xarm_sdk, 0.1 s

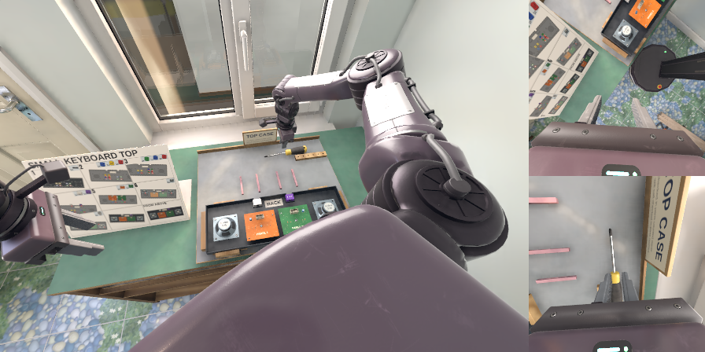R 538 -505 91, 9 -10 -99, 88 -45 12, 18. L 425 136 342, -1 -18 -98, -100 0 1, 54. Base. Head -39 55. Camera 112 -47 732, 44 -36 -82, -63 -77 0
right.set_servo_cartesian([538.2, -504.7, 91.0, 172.9, 2.6, 62.7])
right.set_gripper_position(139)
left.set_servo_cartesian([425.0, 136.3, 342.5, 179.6, -10.1, -89.9])
left.set_gripper_position(419)
base.move(0.0, 0.0, 0.0)
head.move(-39.4, 55.0)

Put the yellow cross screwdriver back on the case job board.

right.set_servo_cartesian([537.9, -504.4, 125.7, 172.9, 2.6, 62.7])
right.set_gripper_position(448)
left.set_servo_cartesian([425.0, 136.4, 342.4, 179.6, -10.1, -89.8])
base.move(0.0, 0.1, 0.0)
head.move(-39.3, 55.0)
